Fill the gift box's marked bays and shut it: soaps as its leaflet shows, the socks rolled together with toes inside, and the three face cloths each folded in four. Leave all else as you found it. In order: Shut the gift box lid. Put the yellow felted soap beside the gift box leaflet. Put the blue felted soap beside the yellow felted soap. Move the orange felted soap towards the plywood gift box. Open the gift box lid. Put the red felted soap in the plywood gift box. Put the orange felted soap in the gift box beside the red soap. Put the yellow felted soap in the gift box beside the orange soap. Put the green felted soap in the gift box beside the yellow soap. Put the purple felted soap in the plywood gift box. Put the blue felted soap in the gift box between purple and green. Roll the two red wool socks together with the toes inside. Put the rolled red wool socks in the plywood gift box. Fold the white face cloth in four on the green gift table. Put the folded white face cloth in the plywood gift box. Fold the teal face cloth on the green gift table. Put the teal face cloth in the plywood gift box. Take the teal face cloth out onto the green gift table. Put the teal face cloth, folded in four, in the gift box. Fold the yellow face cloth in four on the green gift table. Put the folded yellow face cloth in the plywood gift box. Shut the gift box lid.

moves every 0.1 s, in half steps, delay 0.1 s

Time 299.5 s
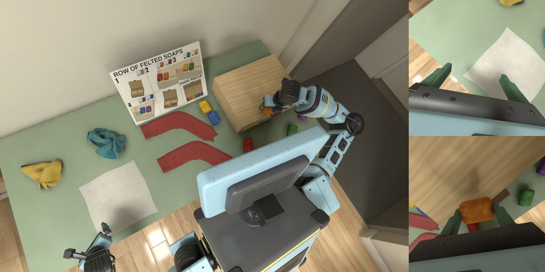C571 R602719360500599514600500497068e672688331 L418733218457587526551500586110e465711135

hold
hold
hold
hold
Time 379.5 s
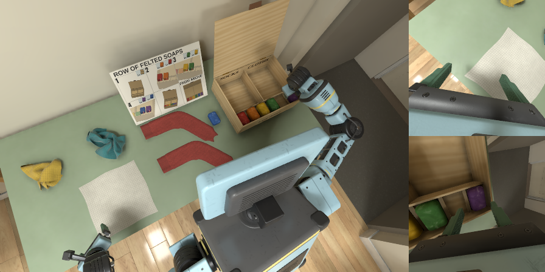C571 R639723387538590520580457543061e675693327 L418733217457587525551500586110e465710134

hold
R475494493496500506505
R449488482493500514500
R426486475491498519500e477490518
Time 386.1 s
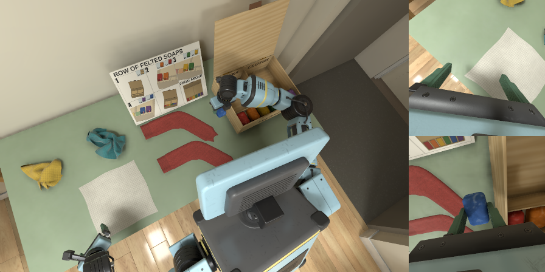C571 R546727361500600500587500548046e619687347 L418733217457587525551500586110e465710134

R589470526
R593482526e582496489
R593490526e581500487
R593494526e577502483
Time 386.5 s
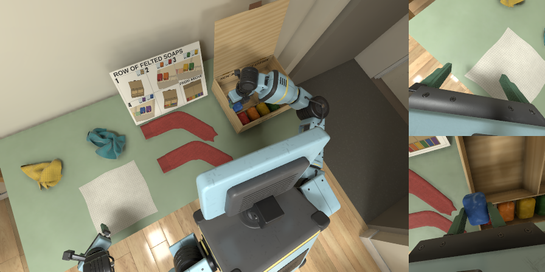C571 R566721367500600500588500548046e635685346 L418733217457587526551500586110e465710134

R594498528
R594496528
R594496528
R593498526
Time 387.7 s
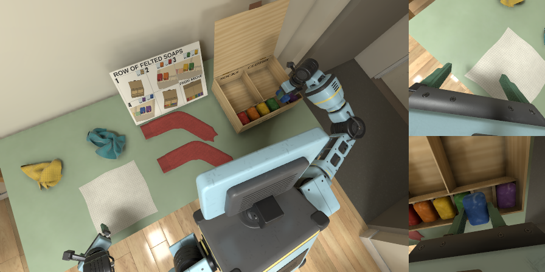C571 R628724383500600500588500547046e675690327 L418733217457587525551500586110e465711134

R520508507
R505502502
hold
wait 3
R500508500
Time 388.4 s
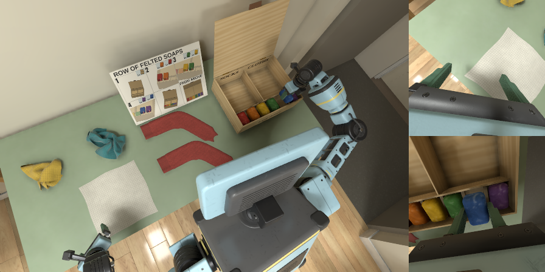C571 R632726384500600500588500547046e677691325 L418733217457587525551500586110e465711134

R500516500
R501524497
R501530497
R501534497
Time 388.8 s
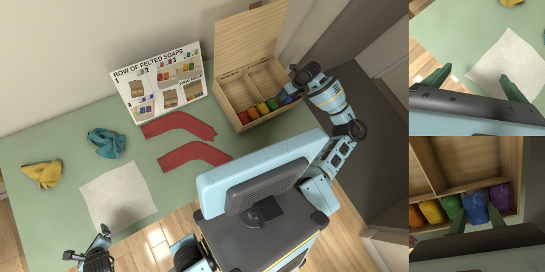C571 R632730384500600500588500547046e678692325 L418733217457587525551500586110e465711134

R501530497
R499524498
R500516500
R500508500
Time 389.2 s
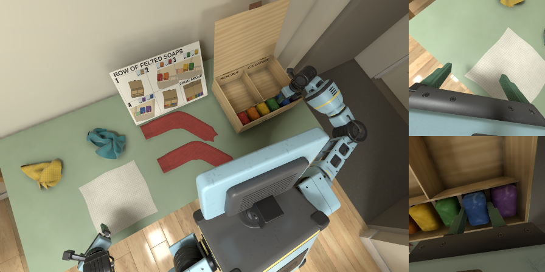C571 R632736383500600500588500547046e679694324 L418733217457587525551500586110e465711134

hold
hold
hold
R500500500500500500508
hold
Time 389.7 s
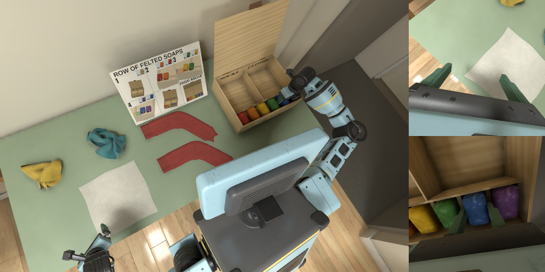C571 R632738383500600500588500547046e679694324 L418733217457587525551500586110e465711134

hold
hold
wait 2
R500486500
R500472500
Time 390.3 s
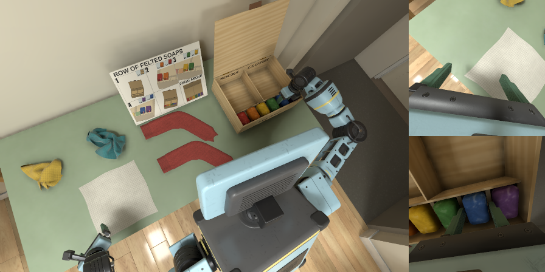C571 R632737383500600500588500547054e679694324 L418733217457587525551500586110e465711134

R500460500
R500452500
R498446501
R498444501
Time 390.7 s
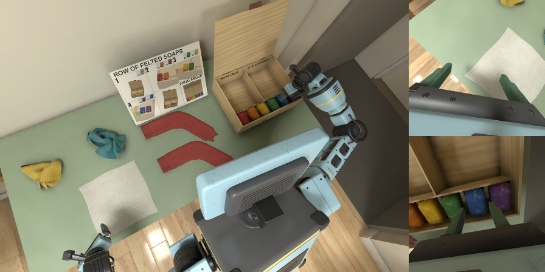C571 R632729383500600500588500547054e678693325 L418733217457587525551500586110e465711134

R500450500
R500460500
R500478500
hold
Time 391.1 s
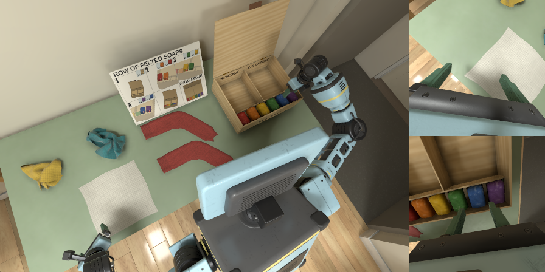C571 R632718383500600500588500547054e676690326 L418733217457587525551500586110e465711134

hold
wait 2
R481498491500504500497 L503490523498504496460
R458496478500508500500e491492504 L509480548495506493460
R439496469500510500497e487490510 L512474571492508490460
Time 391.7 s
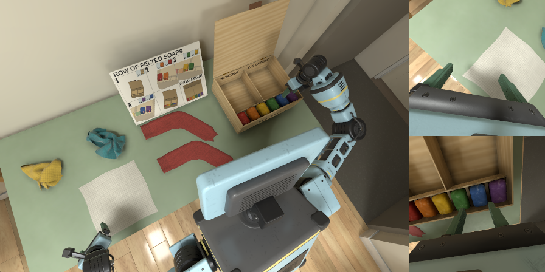C571 R629717382500600500589500545051e676690327 L419731221459587525553500585097e463709136

R429496460500512500500e480494515 L515468583490512487460
R424498458500514500497e477492516 L518468590490514487470
R424498458500514500500 L521472591490512487500
R425498460500514500500 L523476590490512487500
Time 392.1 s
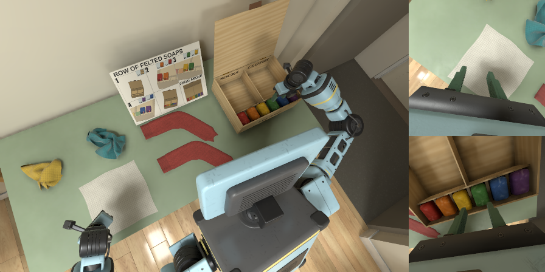C571 R613716374500600500593500536046e672688330 L423725239469593522560501580046e445700152

R424500458498514501500 L524480592492514486500
R422500459498514501500 L524488594492514486500
R423500461500514500500 L527494595491512489500
R423500461500518500500e453484522 L528500592492512490500
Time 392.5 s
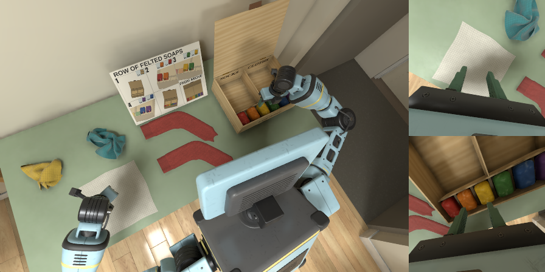C571 R595716365501600500597499526046e664687335 L429721260481597517567500574046e433691174

R425502460501522502500 L530502592492512492500e482468597
R425502460501524502500 L532504591494512496500e489470598
R423504461500522500500 L534504592494512496500e495474597
R422508463500522500500 L534510592495512493500
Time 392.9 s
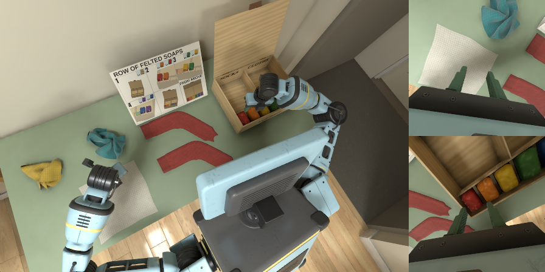C571 R578717356500600500600500510046e653683340 L436722280487598512574501567046e429684196

R422508463500522500500 L534508590496510495500
R424510463500524500500 L535510589494510496500
R424512463500524500500 L537512588493512494500
R424516463501526502500 L535514589493512494500
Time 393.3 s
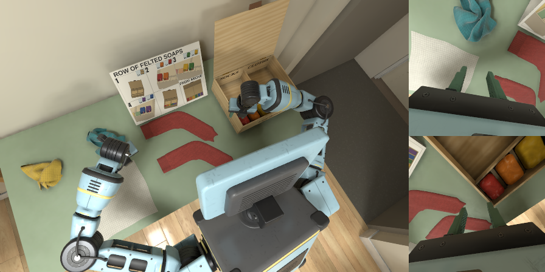C571 R563718349501600500600499494046e637682345 L443724298492599508578501562046e431681219

R424518465501526502500 L535518587493512494500
R433522470500528500500e438496502 L533520588495512493500e539500592
R441530473500528500500 L531524589495512493500
R452548479501522502500 L527532584494512496500
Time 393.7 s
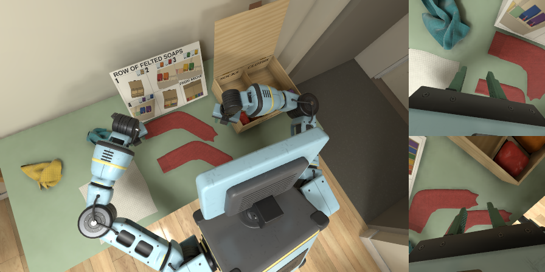C571 R545723341501600500596499471046e622682346 L452729320498600502585500553046e438681240

R463568485501516502500 L523544579497508497500
R472580490500512500500 L517562571499504498500
R480580493498510501500 L511574556
R489566494501508502500e492528501 L503564538
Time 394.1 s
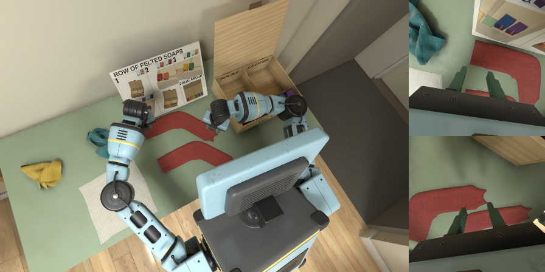C571 R537736339501600500592500461046e613688347 L457738335501600499587500549046e450686258

R494544496501504502500 L501544523
R497520499500502500500 L501522513
hold
hold
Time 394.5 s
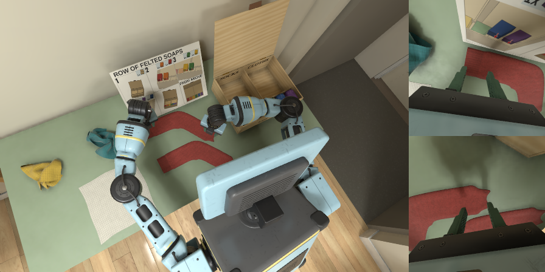C571 R535747338500600500590500457046e612692347 L458748341500600500587500549046e455691264

hold
R498520501 L502518499
R496540502 L503540501
R494550500 L503550501
R492544501 L503544501
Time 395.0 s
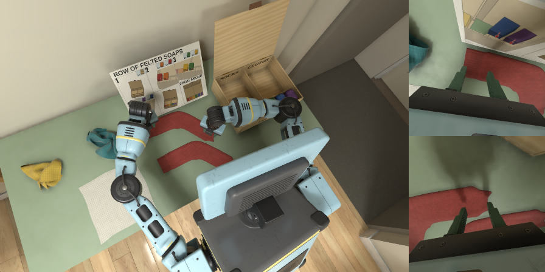C571 R535751338500600500590500457046e611695347 L458753341500600500587500549046e455693264

R496526502 L502526499501500502500
hold
L500500500
hold
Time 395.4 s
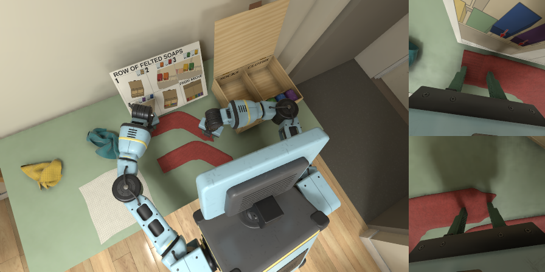C571 R534757338500600500590500457046e610698347 L459759341500600500587500549046e455696264

hold
hold
L500502500
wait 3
R500502500500500500497 L500502500500500500497
